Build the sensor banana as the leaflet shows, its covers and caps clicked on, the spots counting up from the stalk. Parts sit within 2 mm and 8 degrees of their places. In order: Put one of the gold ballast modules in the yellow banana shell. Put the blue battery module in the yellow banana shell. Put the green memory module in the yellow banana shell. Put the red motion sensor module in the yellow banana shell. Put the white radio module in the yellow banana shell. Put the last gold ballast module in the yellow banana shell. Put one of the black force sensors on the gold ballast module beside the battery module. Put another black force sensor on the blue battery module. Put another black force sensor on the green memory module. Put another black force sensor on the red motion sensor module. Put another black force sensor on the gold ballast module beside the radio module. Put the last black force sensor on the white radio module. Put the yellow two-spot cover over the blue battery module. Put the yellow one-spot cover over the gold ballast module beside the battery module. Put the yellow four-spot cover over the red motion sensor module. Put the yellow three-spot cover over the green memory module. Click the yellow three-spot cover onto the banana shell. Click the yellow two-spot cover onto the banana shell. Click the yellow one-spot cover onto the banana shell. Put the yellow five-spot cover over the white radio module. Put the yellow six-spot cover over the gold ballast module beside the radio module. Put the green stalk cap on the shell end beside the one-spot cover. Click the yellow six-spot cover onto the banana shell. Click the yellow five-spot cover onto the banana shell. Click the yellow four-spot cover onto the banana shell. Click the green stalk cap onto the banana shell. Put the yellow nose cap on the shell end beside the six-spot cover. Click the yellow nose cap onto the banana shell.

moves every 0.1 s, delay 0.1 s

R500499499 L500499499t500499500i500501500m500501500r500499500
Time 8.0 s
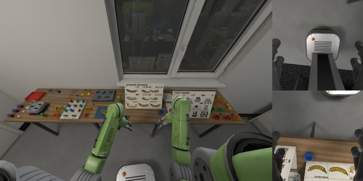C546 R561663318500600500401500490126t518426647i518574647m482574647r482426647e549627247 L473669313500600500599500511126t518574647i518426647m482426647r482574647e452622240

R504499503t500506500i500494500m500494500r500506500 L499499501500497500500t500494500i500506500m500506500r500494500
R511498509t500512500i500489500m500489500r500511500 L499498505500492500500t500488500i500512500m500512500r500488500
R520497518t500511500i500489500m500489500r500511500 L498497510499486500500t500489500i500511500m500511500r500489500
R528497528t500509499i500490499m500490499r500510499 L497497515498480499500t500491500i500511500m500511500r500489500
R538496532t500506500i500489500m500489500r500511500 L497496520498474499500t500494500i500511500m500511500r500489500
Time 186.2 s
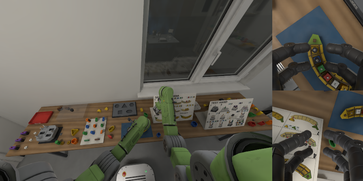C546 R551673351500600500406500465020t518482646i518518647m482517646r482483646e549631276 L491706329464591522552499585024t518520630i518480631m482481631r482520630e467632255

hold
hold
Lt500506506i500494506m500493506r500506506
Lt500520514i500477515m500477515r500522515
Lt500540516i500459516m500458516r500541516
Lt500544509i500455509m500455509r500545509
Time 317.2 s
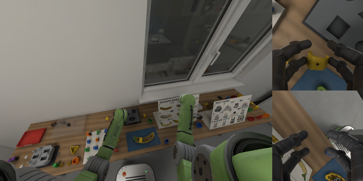C546 R597671317524592469457481412032t518476647i518524647m482525646r482476647e556621264 L470704331485598511557499582026t519523645i518482645m482474646r482528647e456637251

L544501461500472499500
L544500463500475498500
L544500466499479498500
L540504471499485499500
L534509478499491499500
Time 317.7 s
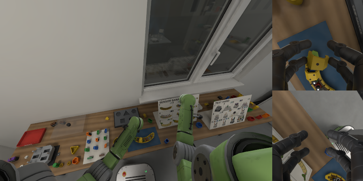C546 R597671317524592469457481412032t518476647i518524647m482525646r482476647e556621264 L494705312483598505518498598026t519523645i518482645m482474646r482528647e460638247

L521513487499495499500
L509514495
L502509498
hold
hold
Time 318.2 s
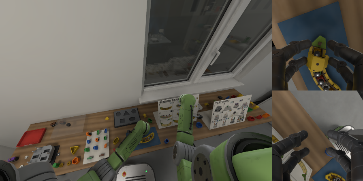C546 R597671317524592469457481412032t518476647i518524647m482525646r482476647e556621264 L501710308483599503513499599026t519523645i518482645m482474646r482528647e462639248

hold
hold
L498500499
hold
hold
L499499500
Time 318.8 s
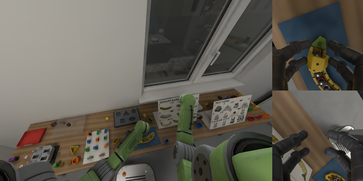C546 R597671317524592469457481412032t518476647i518524647m482525646r482476647e556621264 L500710308483599503514499599026t519523645i518482645m482474646r482528647e461639248

hold
hold
L499505499
L499511498500499499500
L500512498
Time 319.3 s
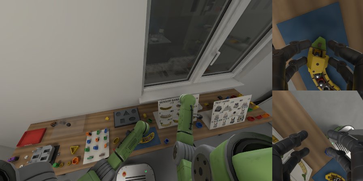C546 R597671317524592469457481412032t518476647i518524647m482525646r482476647e556621264 L500713309484599503513499599026t519523645i518482645m482474646r482528647e461639248

L499511499
L499510499
L499509499m500508498
L500505499t500502501i500496501m500505499r500494499
Lt500506501i500490502m500499500r500500499
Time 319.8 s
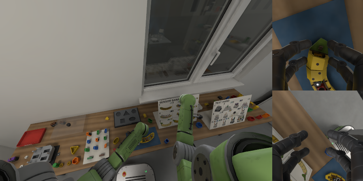C546 R597671317524592469457481412032t518476647i518524647m482525646r482476647e556621264 L500718308484599503513499599027t519524646i518481645m482473646r482528647e462640249

Lt500508501i500487502m500495500r500504500
Li500490501m500494500r500505500
Lt500504500i500494500
Lm500498500r500502500
hold
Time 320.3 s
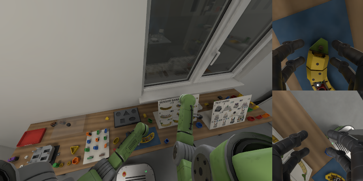C546 R597671317524592469457481412032t518476647i518524647m482525646r482476647e556621264 L500718308484599503513499599049t519533646i518468647m482468646r482533646e462640248

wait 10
L499491499
L499480500500502500500
L501469502501505500500
R499499499 L503459503501509500500i500501500
L505451506502516500500t500496499i500506499m500506499r500494499
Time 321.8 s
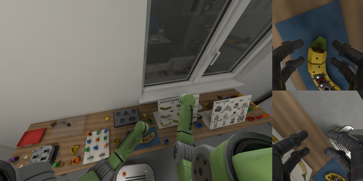C546 R597671317524592469457481412032t518476647i518524647m482525646r482476647e556621264 L501708309485599505518498598049t519533646i518468647m482468646r482533646e461638247

L508446508503521501500t500499500i500501500m500501500r500499500
L509443509504525501500t500497499i500505499m500505499r500495499
L510442510505528501500t500501501i500498501m500498501r500502501
L510443509506529501500
L510444508506528501500
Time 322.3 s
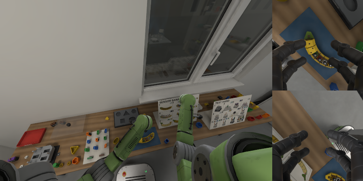C546 R597671317524592469457481412032t518476647i518524647m482525646r482476647e556621264 L506678315490598519558491581044t519531646i518471647m482470646r482530646e461630247

L510448507506527500500i500499500m500499500r500501500
L509452506506524499500
L507457505505521499500
L506463504504519499500
L505471502504515499500
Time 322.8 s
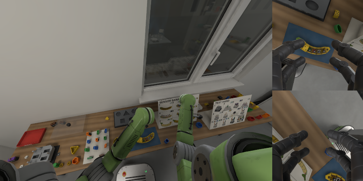C546 R597671317524592469457481412032t518476647i518524647m482525646r482476647e556621264 L511651319502595531588483544047t519532647i518469647m482469647r482532647e462623248

L503480501503510499500
L501489500501505499500
hold
hold
hold
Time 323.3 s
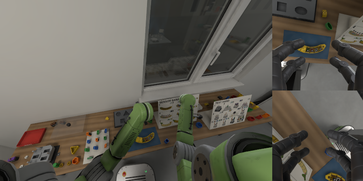C546 R597671317524592469457481412032t518476647i518524647m482525646r482476647e556621264 L513644320508594534593481532047t519532647i518469647m482469647r482532647e462621248

hold
B500498500
B501495500
B501491500
B501486500
B502482500
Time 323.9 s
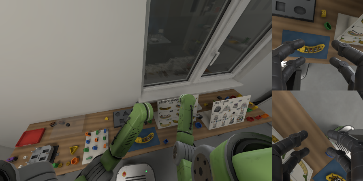C546 R598671317525592469457482412032t518476647i518524647m482525646r482476647e557621264 L513644320508594534593480532047t519532647i518469647m482469647r482532647e464621248

B503479500
B503476500
B503472500
B503468500
B503465500
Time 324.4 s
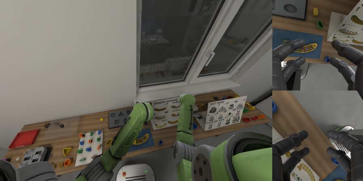C546 R597671317525592469457481412032t518476647i518524647m482525646r482476647e556621264 L513644320508594534593480532047t519532647i518469647m482469647r482532647e463621248

B504462500
B504459500
B505455500
B505453500
B505451500
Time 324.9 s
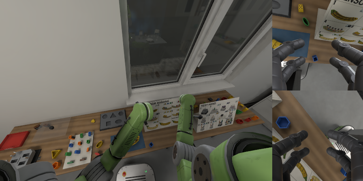C546 R597671317525592469457482412032t518476647i518524647m482525646r482476647e556621264 L513644320508594534593480532047t519532647i518469647m482469647r482532647e463621248

B505448500
B506445501
B506444501
B506442500
B506440500
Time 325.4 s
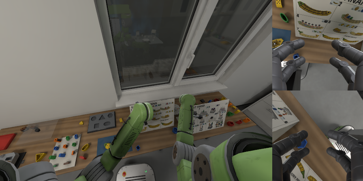C546 R597671317525592469457482412032t518476647i518524647m482525646r482476647e556621264 L513644320508594534593480532047t519532647i518469647m482469647r482532647e463621248

B507439500
B507439500
B506438500
B506437500
B507436500
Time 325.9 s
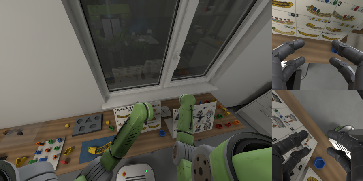C546 R597671317524592469457481412032t518476647i518524647m482525646r482476647e556621264 L513644320508594534593481532047t519532647i518469647m482469647r482532647e462621248

B507436500
B507436500
B507436500
B507437500
B506438500
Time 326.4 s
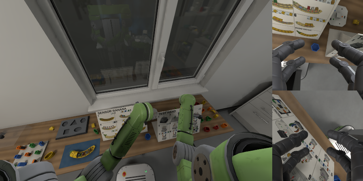C546 R597671317524592469457481412032t518476647i518524647m482525646r482476647e555621264 L513644320508594534593481532047t519532647i518469647m482469647r482532647e462621248

B506439500
B506440500
B506442500
B506444500
B506445500
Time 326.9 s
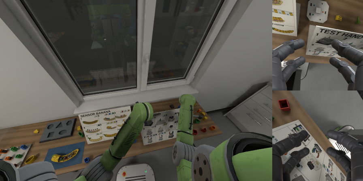C546 R597671317524592469457481412032t518476647i518524647m482525646r482476647e555621264 L512644320508594534593481532047t519532647i518469647m482469647r482532647e462621248

B506448500
B505450501
B505452501
B505455500
B505458500
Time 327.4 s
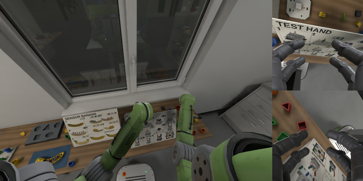C546 R597671317524592469457481412032t518476647i518524647m482525646r482476647e555621264 L512644320508594534593481532047t519532647i518469647m482469647r482532647e462621248

B504462500
B503464500
B503468500
B503471500
B503475500
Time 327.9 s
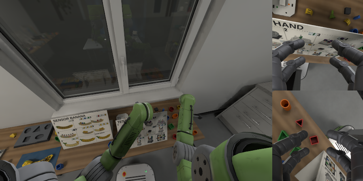C546 R597671317524592469457481412032t518476647i518524647m482525646r482476647e555621264 L512644320508594534593481532047t519532647i518469647m482469647r482532647e461621248

B502478500
B502482500
B502486500
B501490500
B500494500
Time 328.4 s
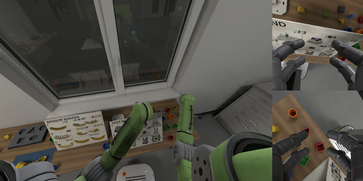C546 R596671317524592469457481412032t518476647i518524647m482525646r482476647e555621264 L512644320508594534593481532047t519532647i518469647m482469647r482532647e461621248

B501497500
B506495500
B515488500
B525480500
B534473500
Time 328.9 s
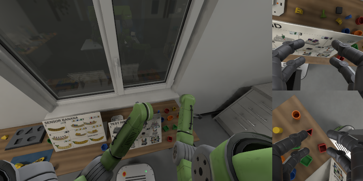C546 R598670318525592469457482412032t518476647i518524647m482525646r482476647e558621267 L513643321509594534593480532047t519532647i518469647m482469647r482532647e465621251

B541466501
L504502505500500501500 B545462501
B547461500
B547462500
B543464501
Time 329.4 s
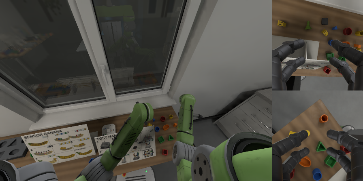C546 R597672317524592469457481412032t518476647i518524647m482525646r482476647e555621263 L512644320507594534593481532047t519532647i518469647m482469647r482532647e461621247

B537469501
B530475500
B521483500
B511491500
hold
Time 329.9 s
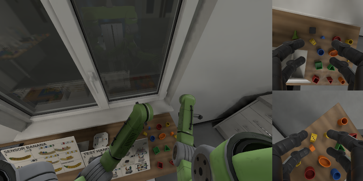C547 R596672316524592468457481412032t518476647i518524647m482525646r482476647e554620261 L512644318507594534593481532047t519532647i518469647m482469647r482532647e460621245

hold
hold
hold
hold
hold
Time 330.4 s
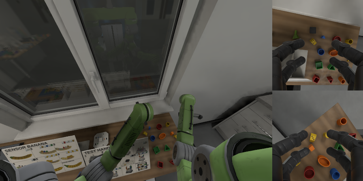C546 R597671317525592469457482412032t518476647i518524647m482525646r482476647e556621265 L513644320508594534593481532047t519532647i518469647m482469647r482532647e463621249

hold
hold
hold
R498499497 L498500497500501500500
R498507498500501496500 L500508499498504500500
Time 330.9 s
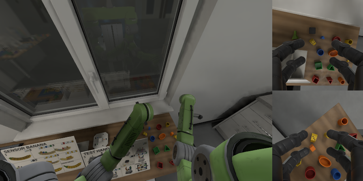C546 R597671317524592469457482412032t518476647i518524647m482525646r482476647e556621264 L513644320508594534593481531047t519532647i518469647m482469647r482532647e462621248

R498516498500503492500 L501519500496509501500
R497526496499506488500 L502531501494514502500
R495535494499508484500 L503540500492519502500
R493544492498511481500 L504548499490523503500
R493548491498514481500 L505554498489525505500
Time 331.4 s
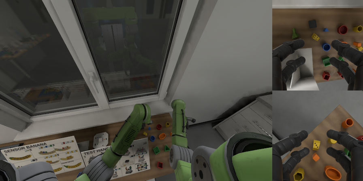C546 R596687314542582462442492419032t518476647i518524647m482524646r482476647e553631263 L515663320511598518599488505047t519532647i518469647m482469647r482532647e463625250

R495544492498513485500 L506558497488526506500
R497537494499510491500 L506559497487526507500
R498528496500506496500 L507559497486524508500
R499518498501503499500 L507558496486521509500
R499508498 L505552496488516508500
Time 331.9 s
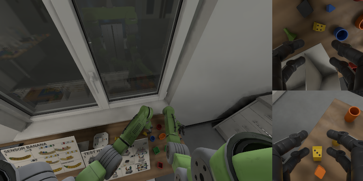C546 R594706311548574452429500430032t518476647i518524647m482525646r482476647e553636268 L518696317498599488593498462047t519532647i518469647m482469647r482532647e473626263

L502543497493510505500
R499499498 L500531497497505502500
L499520498499502501500
L499509499
hold
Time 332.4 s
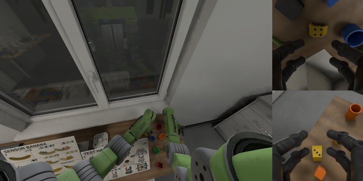C546 R594706311547574453429500430032t518476647i518524647m482525646r482476647e552637268 L518711317490598481588500453047t519532647i518469647m482469647r482532647e479625271

L500500499501500499500
hold
R499500499 L499501499
R499507500 L500507500501500500500
R500514501 L500513501502500499500
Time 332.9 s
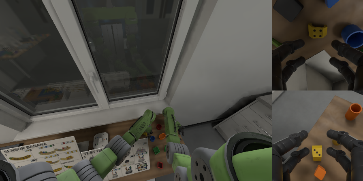C546 R594708312547574453429500430032t518476647i518524647m482524646r482476647e553637269 L519713317491598482588500453047t519532647i518469647m482469647r482532647e479626271

R500517501 L501517501
R500518501 L500519500
R500517500 L500517499501500499500
R499514499t500503500i500496500m500498500r500504500 L499515499t500497500i500503500m500503500r500497500
R499509499t500505500i500494500m500495500r500506500 L499509499t500494500i500506500m500505500r500495500
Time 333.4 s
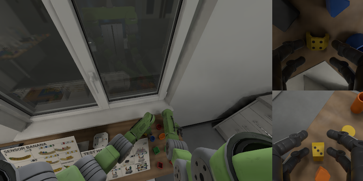C546 R595717312547574452429500430031t518476647i518523647m482524646r482477647e553638273 L519722317492598483588499453046t519531647i518469647m482469647r482531647e481627273

Rt500505500i500494500r500506500 L499504499m500505500r500495500
R499500499t500505500i500494500m500495500r500506500 Lt500499500i500501500m500501500r500498500
Rt500504500m500495500 Lt500496499i500506499m500505499r500495499
Rt500501500i500498499m500499500r500503499 Lt500494498i500510498m500508498r500492498
Rt500503499i500494498m500494498r500508497 Lm500507498r500493498
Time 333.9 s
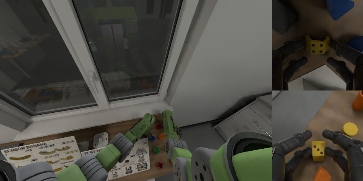C546 R595719312547574453429500430016t518483647i518516647m482520647r482482647e553638273 L519723318492598484588500453038t519526647i518472647m482477646r482523646e482627274

Rt500504498i500493497m500492497r500510496 Lt500493499i500511498m500506499r500494499
L499499498
L499493498
L499487499t500495498i500509498m500499500r500502500
L499483499t500496499i500507499m500497501r500503501
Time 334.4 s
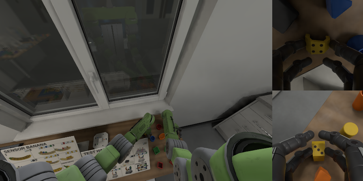C546 R594719312547574453429500430006t518487645i518509644m482520646r482483646e553638273 L519721317492598484588499453038t519526647i518473647m482482645r482518645e480627272

L499482499i500506499m500496501r500504501
L499483499t500496499r500503501
L500485499
L499491499
Lt500495499i500507499r500499500
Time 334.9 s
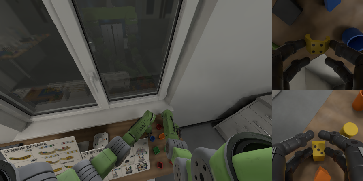C546 R595719312547574453429500430006t518487645i518509644m482520646r482483646e553638273 L519713317492598484588499453038t519527647i518473647m482479646r482522646e479627270

hold
Li500507498m500501500
R500499499 L499498499
R502498498500503500500 L498490499500499500500
R503498497500507500500 L495481500501498500500
R504498497500509499500 L486472502502495499500
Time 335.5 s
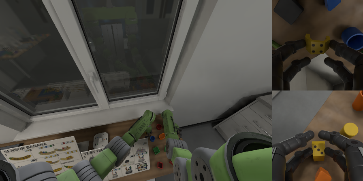C546 R595718312546574451427500432006t518487645i518509644m482520646r482483646e554638274 L519710317492598484589499454038t519527647i518473647m482479646r482521646e477627269

R504498497500509499500 L475466504503490498500t500496499m500499500r500501500
R504498497500509500500 L464466506504485497500i500506499
R503498498500509500500 L455468508506482496500
R503499497500508500500 L452471509507480497500t500495499i500507499
R504499497501508500500 L451472508507478498500i500508498m500501499r500499499
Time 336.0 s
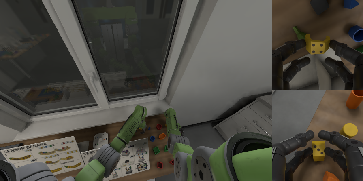C546 R597718311537574444416500445006t518487645i518509644m482520646r482483646e558636280 L502693321502600492597497477038t519527647i518473647m482479646r482522646e462628257

R504500497501507500500 L452471507508476499500
R504500498500507500500r500508497 L452469507509475500500m500501500
Rt500497501i500503501m500495498r500504498 L454468507509475501500t500494498i500509498m500501500r500499500
Rt500492501i500511502m500501499r500497499 L455469506508475502500
Rt500489501i500515502m500505500r500493500 L457469505508476502500m500501500r500499500
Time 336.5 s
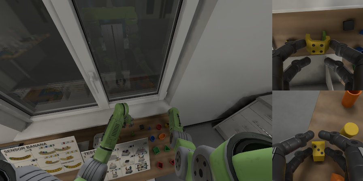C546 R599718310530574440411500455009t518486645i518510644m482520646r482483646e560635283 L477676326504599510598494521038t519527647i518473647m482480645r482520645e453627246

Rt500491501i500513502m500506501r500492501 L459470505508477503500t500493499m500502500r500498500
Rr500494501 L462471504507477504500t500493498i500510497
Rm500502500r500497500 L465472503507478505500
Ri500501500 L467473503506479505500t500494499i500509498m500499500r500501500
L468475504506480505500t500495499i500507499m500498500r500502500
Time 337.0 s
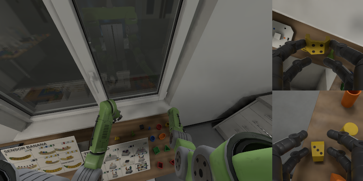C546 R599718310531574440411500455034t518475646i518525647m482525647r482475647e560635283 L456660329491597523581493559037t519526647i518473647m482482645r482519645e452625242

L470476503505481505500
L473477502504482505500t500495499m500498501r500502501
L478482502503485504500
L484487501502489504500
L491492500
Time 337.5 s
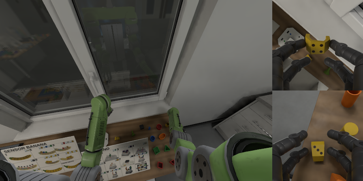C546 R599718310531574440411500455034t518475646i518525647m482525646r482475646e560635283 L441648331476594526559493581038t519527647i518473647m482479646r482521646e451622245

L497497499501499501500
Lt500496499i500506499
Lm500499500r500501500
R500498499500501500500
R500492499502503501500
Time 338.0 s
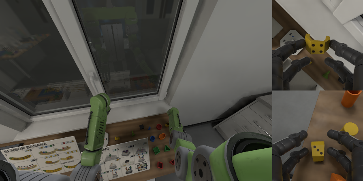C546 R599718310531574440411500455034t518475646i518525647m482525646r482475646e560635283 L440647331474593526557493582038t519527647i518473647m482478646r482522646e451622245

R501485499504506501500
R501483498507513502500 Li500507498m500501499r500499499
R501485497510519504500t500497500i500503500m500503500r500497500 Lt500495499
R501490497513524504500t500492500i500508500m500507500r500493500
R501494497514527502500t500493500i500507500
